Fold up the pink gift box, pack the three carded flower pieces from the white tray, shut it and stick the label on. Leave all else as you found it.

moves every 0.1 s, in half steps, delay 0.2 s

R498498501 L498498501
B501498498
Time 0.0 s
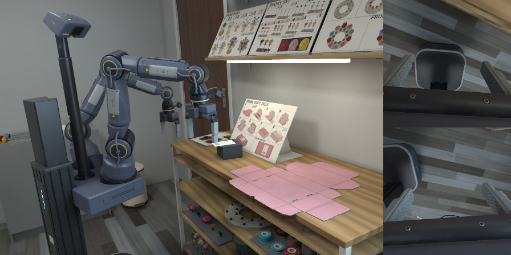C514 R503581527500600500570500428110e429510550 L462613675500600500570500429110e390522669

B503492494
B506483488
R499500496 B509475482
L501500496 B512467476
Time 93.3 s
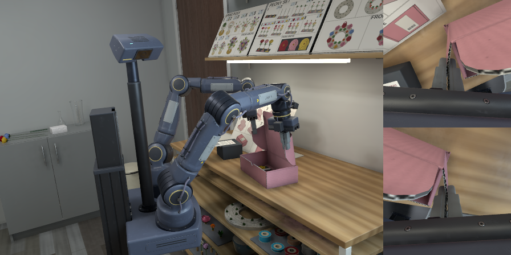C514 R585606559516599505560494420002e516547502 L566606620516599505496506400002e479541632

R471518514524550477500 L484520471493450466500
R472522511527542472500 L482524477496458461500
R472528503525530462500 L479530482500470456500
R473538496522516453500 L477540489508484447500
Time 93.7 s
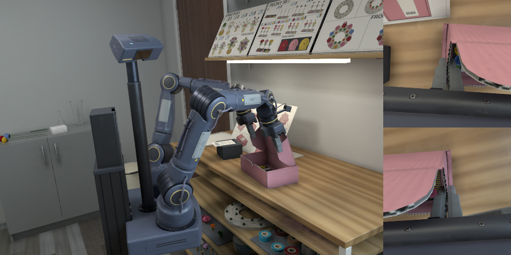C514 R579611562539591512521504402002e504542498 L563610614539591512538496407002e468538631

R479536492517504455500 L477540493512496452500
R485532492512500465500 L482534496512500465500
R490526495507498470500 L487528500511502471500
R492524494505498471500 L490526501512502473500
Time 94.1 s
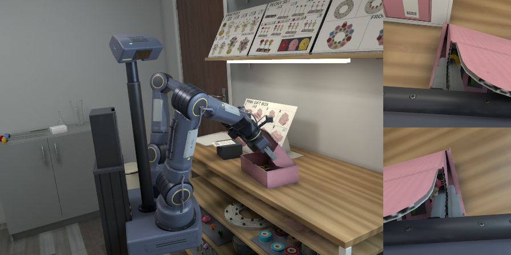C514 R574619561566572520518511402002e493539495 L559618611566572520540489409002e460536630

R492526496508500472500 L490526501510500472500
R494526500514504472500 L494526500505496469500
L498516501
R502492499500500506500 L501494502497498503500
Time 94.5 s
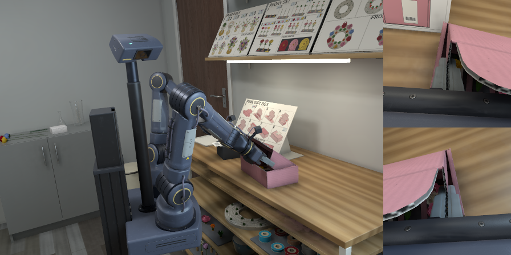C514 R573625561580556524521512403002e496540497 L557624611579556524537487408002e463536625

R506476498490498522500 L502478506497502522500
R506470498487496525500 L503472508497504528500
R508468497485496526500 L505472509497506530500
R509468497483494527500 L506470511498508532500
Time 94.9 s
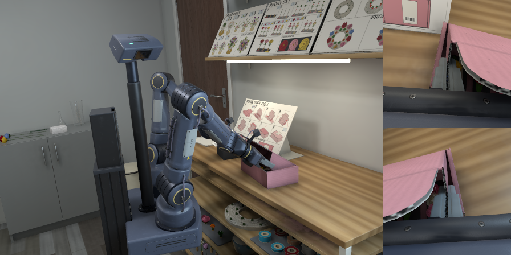C514 R573623561574563523521510403002e493539495 L557622611575562523537490408002e460536628

R510466499480490528500 L506468513499508534500
R508472499484492522500 L505474509499508528500
R502484499494496513500 L501486504498504513500
hold
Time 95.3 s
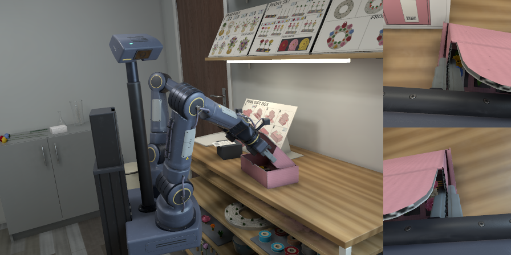C514 R575616560557580517526502404002e494539495 L559616613558580518532498405002e460536631

L497498499
hold
hold
R498498501500500500533 L498498501500500500540
